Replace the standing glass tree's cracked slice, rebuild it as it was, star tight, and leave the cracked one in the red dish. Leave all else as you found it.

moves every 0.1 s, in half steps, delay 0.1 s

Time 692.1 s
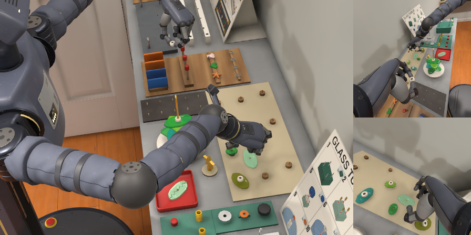C545 R530786506495597525599501515030t516516607i516578608m506543574r490540566l479539560e463720423 L481743567479594474422500563004t518467606i519440608m507456567r490459560l479459554e420729646

R504540501500498498500e505518507
R500526500e502510502
R500514500e500504500
hold
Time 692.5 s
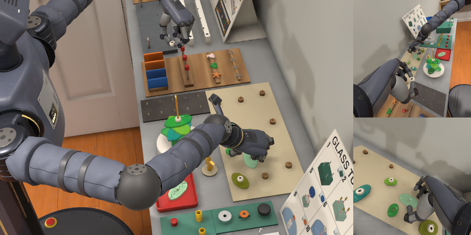C545 R531793506496597525599500517030t516516607i516578608m506543574r490540566l479539560e465725425 L481743567479594474422500563004t518467606i519440608m507456567r490459560l479459554e420729646

hold
R498500500
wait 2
R500512500
R500524498
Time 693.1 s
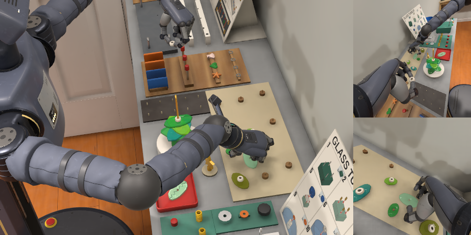C545 R531794506496597525599500517030t516516607i516578608m506543574r490540566l479539560e465725425 L481743567479594473422500563004t518467606i519440608m507456567r490459560l479459554e420729646

R500532498502502500500
R500530498
R500520500
R500510500
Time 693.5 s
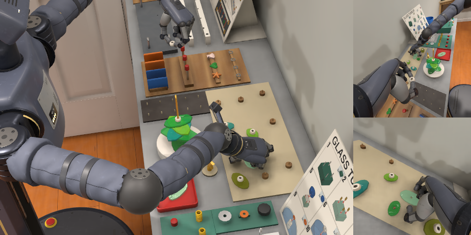C545 R531800506496597526599500516030t516516607i516578608m506543574r490540566l479539560e465729426 L481743567479594473422500563004t518467606i519440608m507456567r490459560l479459554e420729646

hold
hold
Rt500503499i501496500
Rt501511499i502488500
Rt501512499
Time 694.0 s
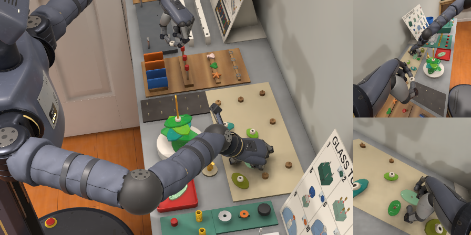C545 R531801506496597526599500516029t516516607i516577608m506543574r490540566l479539560e465729426 L481743567479594473422500563004t518467606i519440608m507456567r490459560l479459554e420729646

R500500500t500502500i500500499
Rt500502499i500500498m500500497r500500497l500500498
hold
R500502500t500503499i500497499m500500497r500500497l500500497
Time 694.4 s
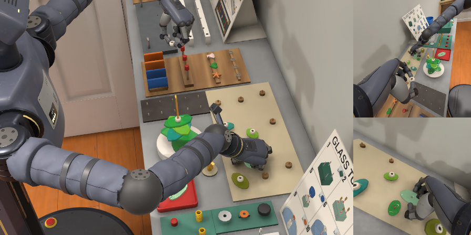C545 R531801506496597526599500516020t517522607i517572607m506543574r490540565l479539559e465729426 L481743567479594473422500563004t518467606i519440608m507456567r490459560l479459554e420729646

R500502500t500503499i500497500m500500497r500500497
R500502500i500496500m500500497r500500497l501500498
Rt500504500m500500497r500500497l501501498
R500504500m500500497r500500497l500501498
Rm500500497r500501498l500500498
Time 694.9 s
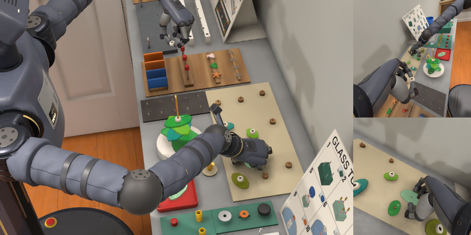C545 R531801506496597526599500516019t517523606i517570607m506543568r490540560l479540555e465730426 L481743567479594473422500563004t518467606i519440608m507456567r490459560l479459554e420729646

Rm500500497r500501498l500500498
R500502500
Rm500501498r499501499l500501499
hold
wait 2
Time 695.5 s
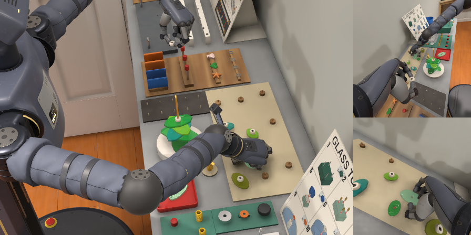C545 R531801506496596526599500516019t517523607i517570607m506544564r490541558l478541553e465730426 L481743567479594473422500563004t518467606i519440608m507456567r490459560l479459554e420729646

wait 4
R500496500t501506498i501495498r500501499
R500492500t501508498i501493498l500500499
R500488502
R500482500t500509497i501492497m500501499r500501499l500501499
R500478500
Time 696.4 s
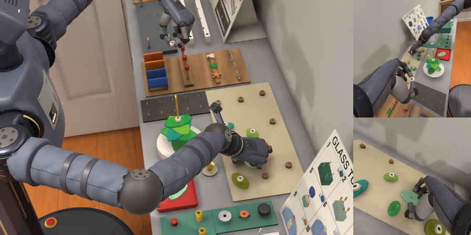C545 R531800506496597526599500516019t517523607i517570607m506544564r490542557l478541552e465729426 L481743567479594473422500563004t518467606i519440608m507456567r490459560l479459554e420729646

R500474500r500501499
R498468500
R498460500
R498446502500502500500
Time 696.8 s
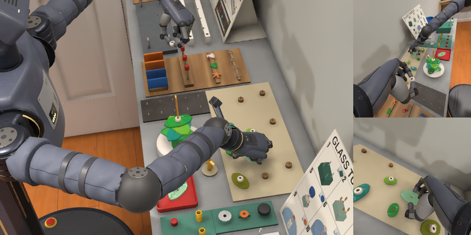C545 R531794506496597526599500516019t516524607i517570607m506545563r490543556l478542551e465726425 L481743567479594473422500563004t518467606i519440608m507456567r490459560l479459554e420729646

R494434503500504500500e494460497
R481414505500506500500e491450495
R464396511500508502500e485442492
R445392517500508502500e483440494
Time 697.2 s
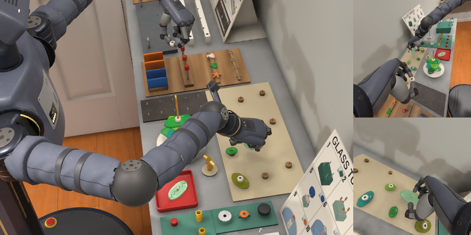C545 R530782506497597526599500514019t516524607i517570607m506545563r490543556l478542551e463718423 L481743567478594473422500563004t518467606i519440608m507456567r490459560l479459554e420729646

R430398523500508500500e480440495
R416408527498508500500e482442500
R405420531498508502500e483444506
R396436536500510502500e484446512
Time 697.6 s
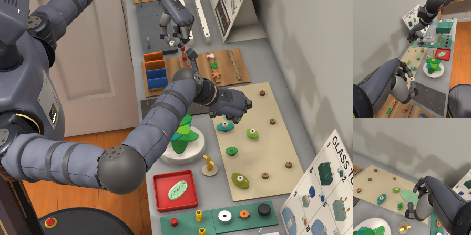C545 R515757511499597526600499507019t516524607i517570607m506545563r490543556l478542551e459705422 L481743567478594473422500563004t518467606i519440608m507456567r490459560l479459554e420729646

R392450538500510502500e485448520
R398466534500508502500e489456523
R411484528500506500500e494466525
R437504520e501482522
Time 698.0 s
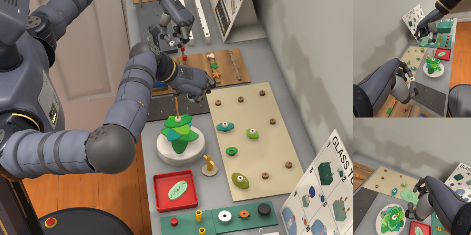C545 R492746519500597526600500499019t516524607i517570607m506545563r490543556l478542551e456694426 L481743567479594473422500563004t518467606i519440608m507456567r490459560l479459554e420729646

R464518513e504494517
R485522506500500502500
R496518501
R498512500500500502500
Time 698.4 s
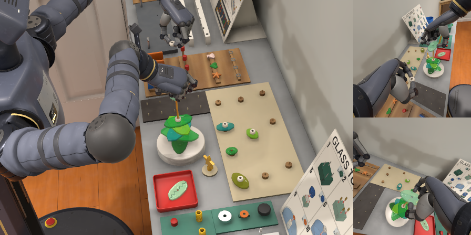C545 R483747522501597526600499498019t516524607i517570607m506545563r490543556l478542551e456692429 L481743567479594474422500563004t518467606i519440608m507456567r490459560l479459554e420729646

R498506500
hold
hold
hold
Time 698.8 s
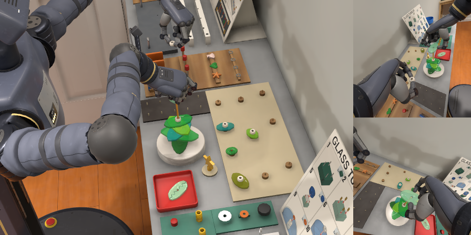C545 R482750522500597526600500498019t516524607i517570607m506545563r490543556l478542551e457693429 L481743567479594473422500563004t518467606i519440608m507456567r490459560l479459554e420729646

R500500500
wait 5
R500502500
R500504500
R500506500
R500508500
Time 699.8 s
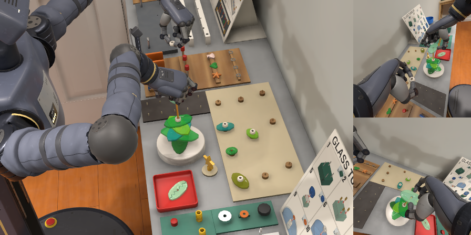C545 R483750522500597526600500498019t516524607i517570607m506545563r490543556l478542551e457693429 L481743567479594473422500563004t518467606i519440608m507456567r490459560l479459554e420729646

R500508500
R500506500
R500508500
R500510500
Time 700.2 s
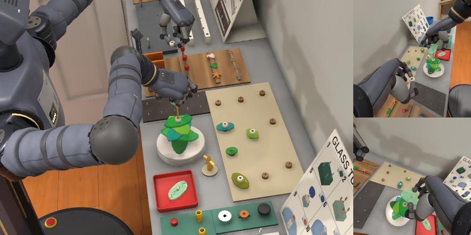C545 R483752522500597526600500498019t516524607i517570607m506545563r490543556l478542551e457694430 L481743567479594473422500563004t518467606i519440608m507456567r490459560l479459554e420729646

R500510500
R500508500
R500506500
hold
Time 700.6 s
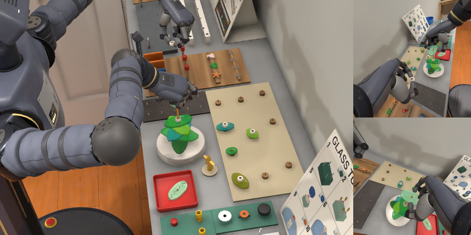C545 R483754522500597526600500498019t516524607i517570607m506545563r490543556l478542551e458695430 L481743567479594474422500563004t518467606i519440608m507456567r490459560l479459554e420729646

hold
hold
R500514500
R500532500
R500548500
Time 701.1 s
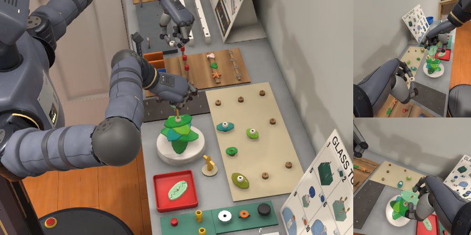C545 R483755522500597526600500498019t516524607i517570607m506545563r490543556l478542551e459695430 L481743567479594473422500563004t518467606i519440608m507456567r490459560l479459554e420729646

R500556500e515522508
R500556500e515522510
R498546500
R498530500
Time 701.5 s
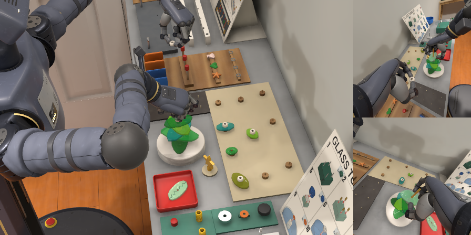C545 R483767522500597526600500498019t516523607i517570607m506545563r490543556l478542551e462700432 L481743567479594473422500563004t518467606i519440608m507456567r490459560l479459554e420728646

R500516500
R500506500
hold
hold
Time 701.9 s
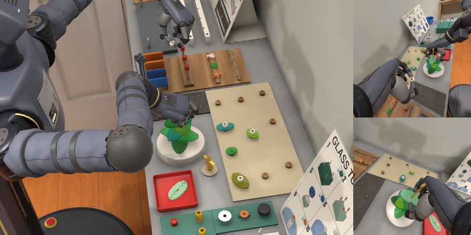C545 R483771522500597526600500498019t516523607i517570607m506545563r490543556l478542551e463703432 L481743567479594473422500563004t518467606i519440608m507456567r490459560l479459554e420729646

hold
Rt501504499i501496499
Rt500500501i500499500
Rt500498500i500502500
Rt499497500i499503500
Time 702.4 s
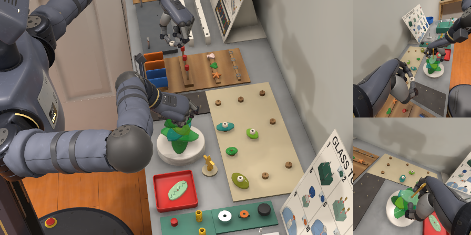C545 R483771522500597526600500498020t517523607i517570607m506545563r490543556l478542551e463703432 L481743567479594473422500563004t518467606i519440608m507456567r490459560l479459554e420729646

Rt499496500i499504500
Rt499494500i499506500m500499503r500499502l500499501
Rm500498506r500500504l501497503
Rt500497500m500498507r500499505l500499503
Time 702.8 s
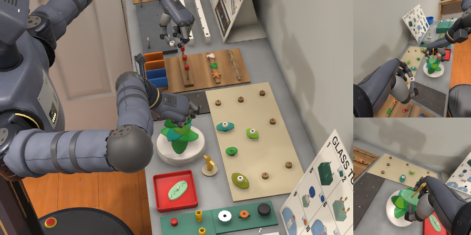C545 R482772522500597526600500498028t516518607i516576607m506545565r490543557l478541552e463703432 L481743567479594473422500563004t518467606i519440608m507456567r490459560l479459554e420729646

Rm500499507r500499503l501499505
Rm500500505r500497504l501499504
R500494500r500498504l501499504
R500486500m500501502
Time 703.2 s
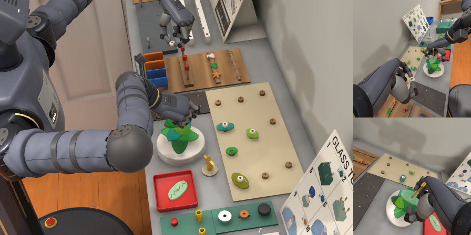C545 R482772522500597526600500498029t516516607i516578607m506543573r490541562l479539557e463703432 L481743567479594473422500563004t518467606i519440608m507456567r490459560l479459554e420729646

R500468498m500500501r500500502l500500502
R500450498m500500501r500500502
R500436500e479460493
R500428502
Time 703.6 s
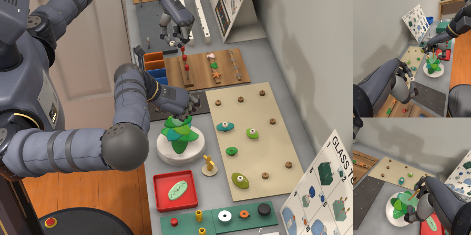C545 R483763522500597526600500497030t516516607i516578607m506543574r490540566l479539560e461700431 L481743567479594473422500563004t518467606i519440608m507456567r490459560l479459554e420729646

R498428500 L499496494
R500438500 L500490482
R507452495500498500500 L502488456
R516466484500494500500 L504492426
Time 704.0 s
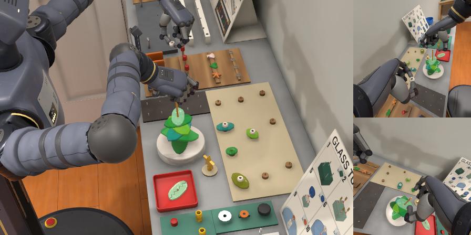C545 R483749522500597526600500498030t516516607i516578607m506543574r490540566l479539560e457693429 L481741564479594473422500563004t518467606i519440608m507456567r490459560l479459554e421728646

R535484466498486500500 L504500398
R558500447496476499500 L505508376e574488448
R574520431496472499500 L504516371e575486438
R584538421496470499500e481556433 L502520379e570488435
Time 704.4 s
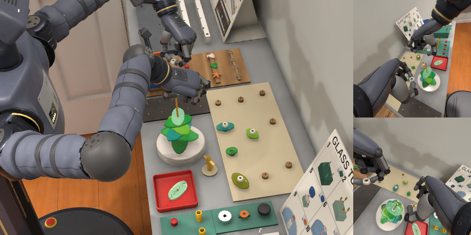C545 R492746513497597524599500511030t516516607i516578607m506543574r490540566l479539560e454696421 L482742541478594474422500563004t518467606i519440608m507456567r490459560l479459554e435726637

R586552421496470499500e484556443 L501524403498498500500t501498499i500503499
R583564425496470497500e490560456 L501526436r500499499
R576580434496470497500e494562467 L501524466i500504499m500499499l500500499
R567594441496470497500e501560480 L502518488m500499498r500499498
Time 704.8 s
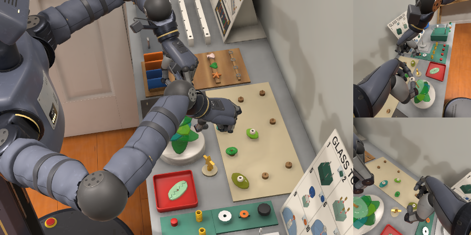C545 R510759496492598520594501533030t516516607i516578607m506543574r490540566l479539560e451709409 L482747522478594473422500562004t519467606i518440608m507456567r490459560l479459554e447725624

R555602449497470495500e504556488 L500512498t500499500i501503499m500500499r500500499
R542608461497474495500 L500506502m500500501
R526602475496482497500 L500504502r500500501l500500501
R514584488498490498500 Lt500499499
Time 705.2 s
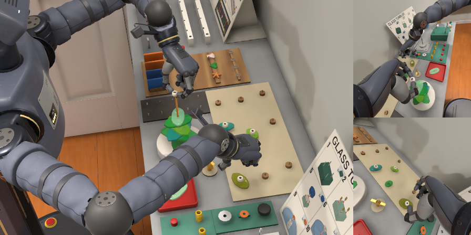C545 R521782486490598515585501552030t516516607i516578607m506543574r490540566l479539560e452721406 L483750521479594473422500562005t519468607i519440608m507456567r490458559l478459553e448726623

R505558495500496498500
R500532500500498498500
R500514502
R498506500
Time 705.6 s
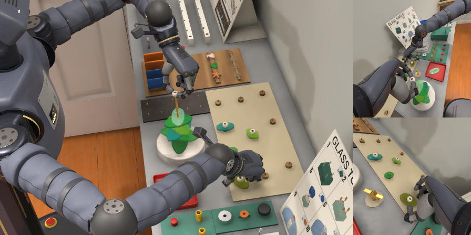C545 R523793485491598515583500555030t516516607i516578607m506543574r490540566l479539560e453729407 L483750521479594473422500562005t519468607i519440608m507456567r490458560l478459554e448726624

R500502500
hold
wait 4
R498500500
hold
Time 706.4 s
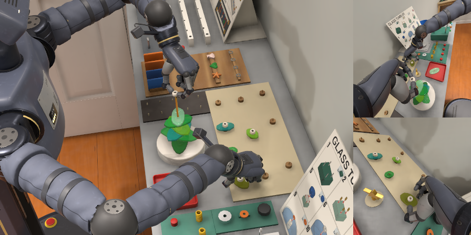C545 R523794485491598515583500555030t516516607i516578607m506543574r490540566l479539560e454729407 L483750522479594473422500562005t519468607i519440608m507456567r490458560l478459554e448726624

R500500500
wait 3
L498502500
L498506500
L500508500500500498500
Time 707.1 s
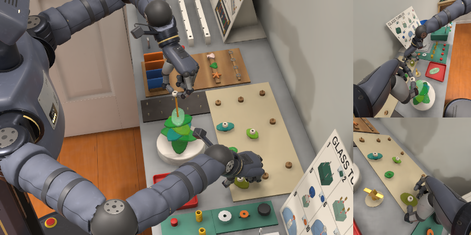C545 R523794485491598515583500555030t516516607i516578607m506543574r490540566l479539560e454729407 L483750521479594473422500562005t519468607i519440608m507456567r490458560l478459554e448726624

L500508500
L500508500
L500508500
L498508500
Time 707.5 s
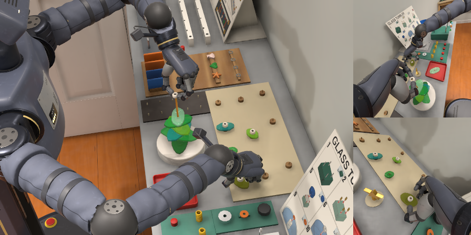C545 R523794485491598515583500555030t516516607i516578607m506543574r490540566l479539560e453729407 L483752522479594473422501562005t519468606i519440608m507456567r490458560l478459554e448727624

L498510500
L500510500
L500508500
hold
